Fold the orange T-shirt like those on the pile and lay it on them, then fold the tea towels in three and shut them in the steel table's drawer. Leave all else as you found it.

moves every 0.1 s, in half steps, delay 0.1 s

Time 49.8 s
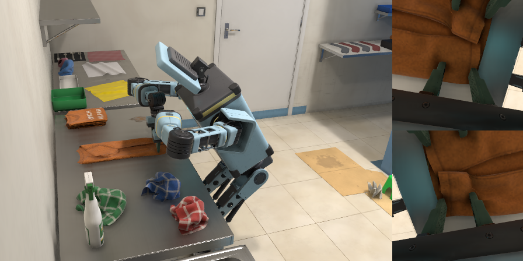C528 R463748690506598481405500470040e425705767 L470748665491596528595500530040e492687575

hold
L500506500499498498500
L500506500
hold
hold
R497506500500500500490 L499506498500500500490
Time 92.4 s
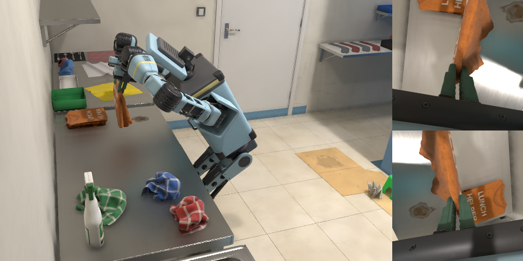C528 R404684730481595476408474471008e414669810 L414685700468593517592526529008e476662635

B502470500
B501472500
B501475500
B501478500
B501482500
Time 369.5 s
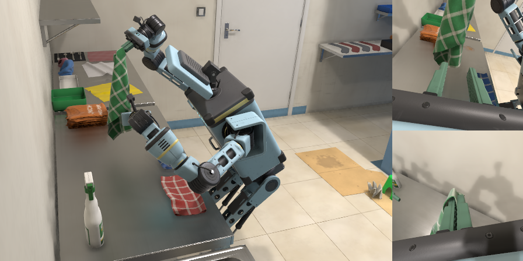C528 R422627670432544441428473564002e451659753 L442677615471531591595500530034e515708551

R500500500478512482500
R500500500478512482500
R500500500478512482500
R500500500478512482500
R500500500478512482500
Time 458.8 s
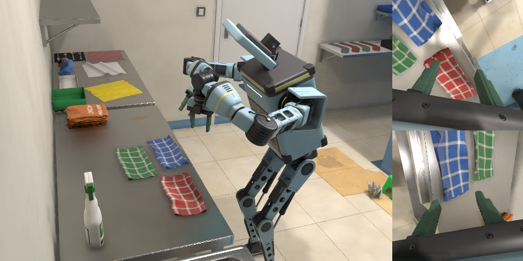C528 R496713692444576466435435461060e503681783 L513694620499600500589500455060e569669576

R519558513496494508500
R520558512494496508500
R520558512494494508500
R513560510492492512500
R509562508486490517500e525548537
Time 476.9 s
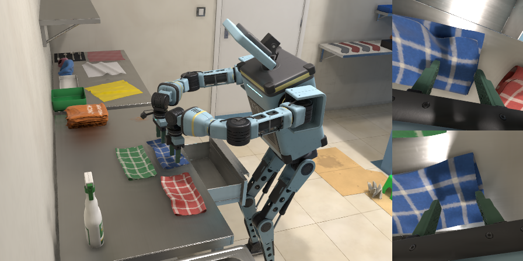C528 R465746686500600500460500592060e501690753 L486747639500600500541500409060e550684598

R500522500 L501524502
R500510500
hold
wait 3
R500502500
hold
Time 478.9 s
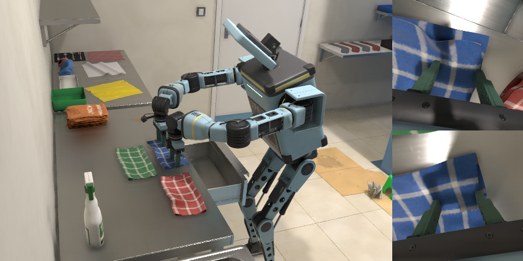C528 R465748686499600500461499592060e501691753 L486750639499600499541500409060e550686598

R500508500500500500490 L500508500502500499490
R502508499500500500490 L498508501502500499490
R502506499499500498490 L500506503502500499490
R502506499500500497493 L498506504500500500492
R500506497502500499490 L498506504501500502490
R500508497500500500491 L497506503
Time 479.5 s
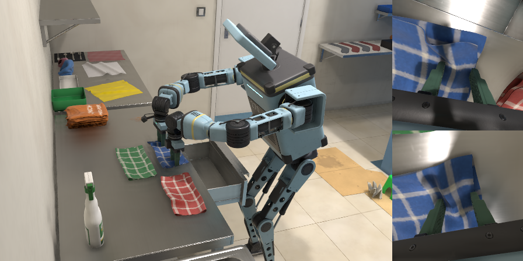C528 R466748685500600501460499592040e501691752 L486750640500600499540500409037e550686599

R500506497500500500490 L498506501502500499490
R502506499 L498508504502500499490
R500506497500500500490 L498508504500500500493
R500508497499500498490 L498506504
R500508500500500500492 L498508501500500500490
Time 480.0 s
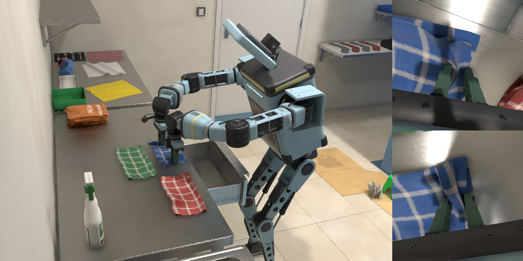C528 R466748684499600500460499592021e501691752 L485750641499600500540500409021e549686600

L498508501500500500490
R497506503502500499492 L500508497499500498495
R498508501 L500508500
R498508504503502500493
R500508503501502502493 L499508498
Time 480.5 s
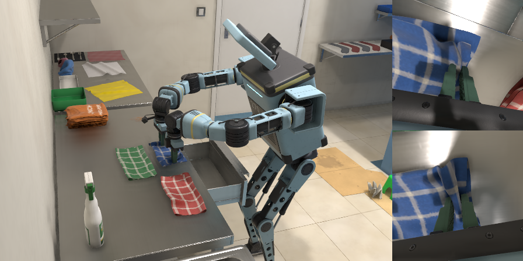C528 R467748683500600500460500592014e501691751 L485750642499600500540500408008e549686600

R498508501500500500493
hold
L500508497
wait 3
R500498503 L502500499
R500488503 L503490497
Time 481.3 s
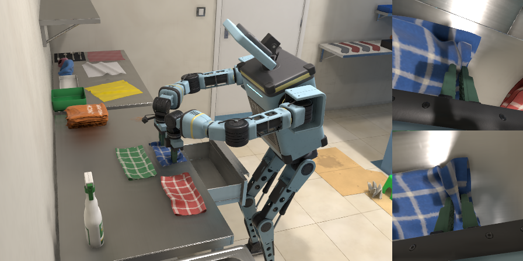C528 R467748683500600500460500592014e501691751 L485750642499600500540500408007e549686601

R500480503 L502480496500500500495
R501474504502502499494 L503472497
R502470506503502500494 L505470496499500498500
R501470507503502500495 L503470495
R499470508 L503470495499502498500
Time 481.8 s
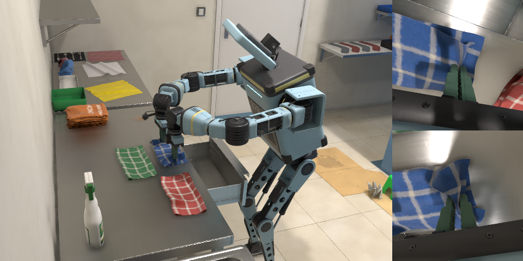C528 R468741683500600500461500592010e501688752 L485742642500600500540500408002e549682600

R499472508 L503470495
R499476508 L505474493
R498480507 L505480493
R498486507503502500500 L502488493
hold
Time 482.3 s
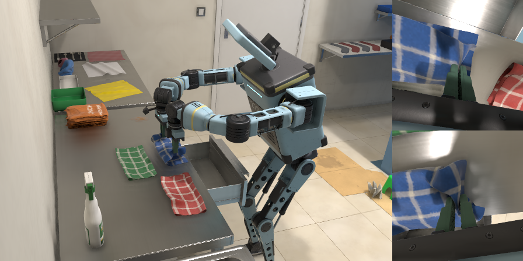C528 R469735683501600500461501592011e501686752 L486736642500600501539501408002e549679599

L501500494
hold
R495502507
R492512506498500501500 L499510493
R492522506494500499500 L496520493
R492526506495502497500 L495526494
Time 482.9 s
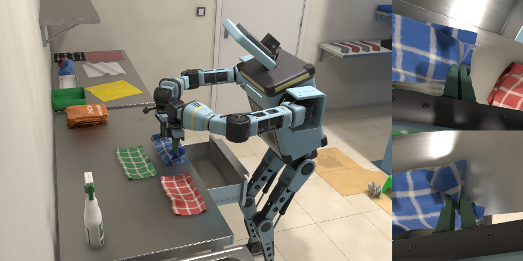C528 R468737683501600497461503592011e501687753 L485738642500600501539501408002e549680599

R491526505495502497500 L495526494
R491528505493502498500 L498526494
R491526505493500498500 L498526494
R492522506493500498500 L498522494
R495516507493502498500e500506516 L498518494
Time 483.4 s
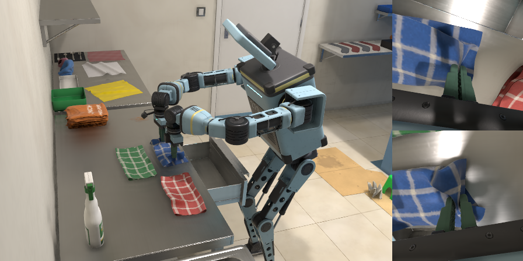C528 R467743683504599489461511592011e501692755 L484745642500600501539501408002e549684600

R495514507493502498500 L499514496
R495514507493500498500 L501514494
R497516505492500496500 L501516494
R497514505495500497500 L501514494499500498528
R495510507499502498500 L501506494
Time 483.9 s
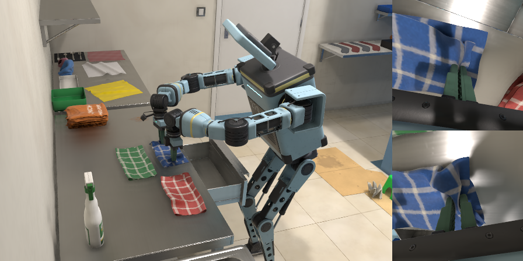C528 R467747683507598482462520590010e501694758 L484748642500600500539500408017e549686601

L499500493497500500500
R500506503500500500500 L499496496
L500494497500500500525
L500492497
L500492497
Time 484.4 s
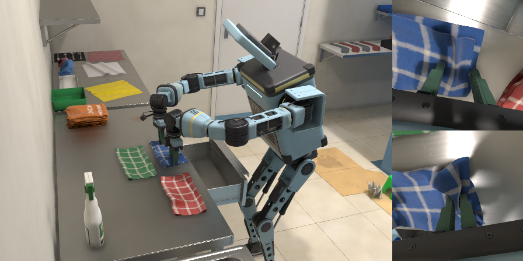C528 R467747683507598481462520590010e501695759 L484747641500600500539499408055e549685600

L500490497
L500490497
hold
L500498500
L500500500
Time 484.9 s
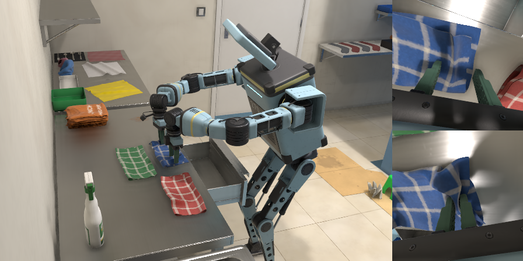C528 R467747683507598481462520590010e501695759 L485745640500600500539499408055e549684600

hold
R498506501500500500500 L500502500500500500497
R498508501496500498500 L501502507500496500500
R500508503495500497500 L501502514500494500500
R500506503495500497500 L501504520500494500500
R501506502495500497500 L501506517500494500500
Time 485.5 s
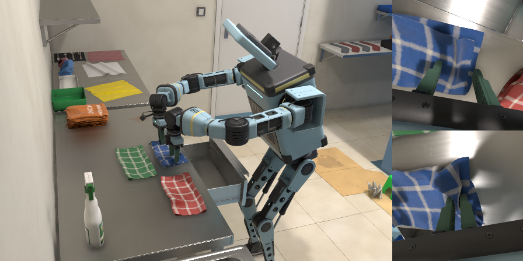C528 R467747683509597478462524590010e502695760 L485746643500600500542500409052e549684601

R501506502493500495500 L500508510
R501508502492500496500 L500510503
R498508501493500498500 L500512500
R500506500495500497500 L500512500
L497508500
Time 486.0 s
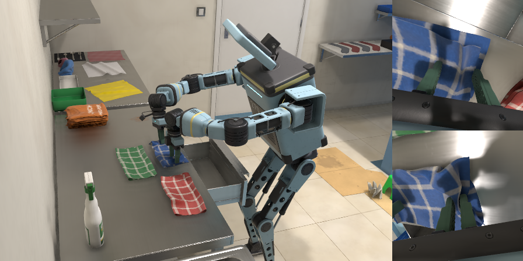C528 R467747683512595472463531588010e502697762 L485749644500600500543499410052e548686602

hold
L500500500
hold
hold
L499504498
L500506500
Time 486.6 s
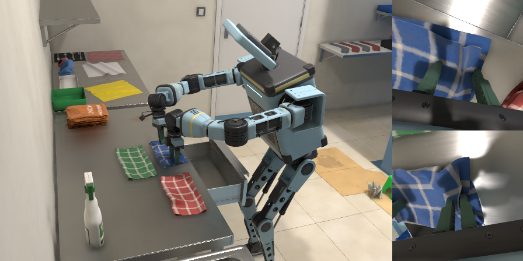C528 R467747683512595472463531588010e502697762 L485749644500600500543500410052e548686602

L500508500
L498508501
L500508500
L500508500
hold
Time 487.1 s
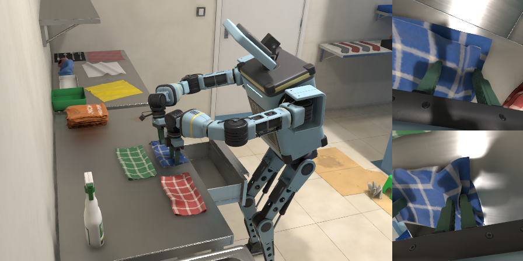C528 R467747683512595472463531588010e502697762 L485750644500600499543499410052e548686602

L500508500502500499490
L497508503502500499490
L497508505501500502490
L498508507
L498508507500500500490
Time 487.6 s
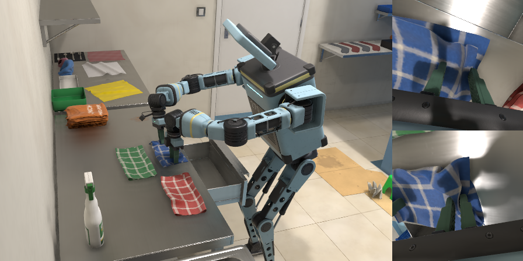C528 R467747683512595472463531588010e502697762 L485750645500600499543500410039e548686602

L496508508502500499490
L496508508502500499496
L496508508
L496508508500500500490
L496506508500500500490
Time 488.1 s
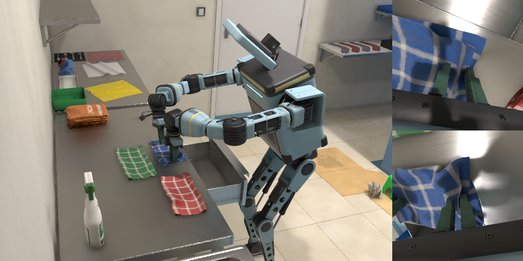C528 R467747683512595472463531588010e502697762 L484750646500600499543499410016e547686604

L496508508501500502495
L496508508
L498508507502500499495
L496508508
L496508508
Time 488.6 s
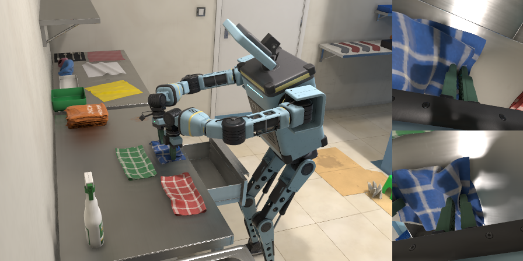C528 R467747683512595472463531588010e502697762 L483750648500600500543500410006e546686606

L496508508
L498508507
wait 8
L498506501
L500506500500500500506
L502508499
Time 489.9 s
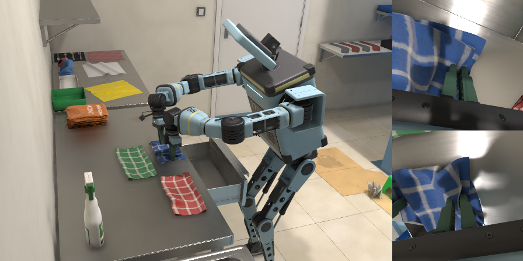C528 R467747683512595472463531588010e502697762 L482750650500600500543500410005e546686607

L503506495500500500513
L504506492
L502508490502500499506
L504508492
L504508492500500500507
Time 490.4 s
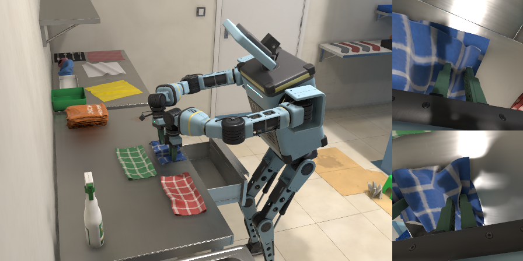C528 R467747683512595472463531588010e502697762 L483750648500600500543500410024e546686606

L504508492
L504506492500498500506
L504506492
L504508492500500500506
L504508492
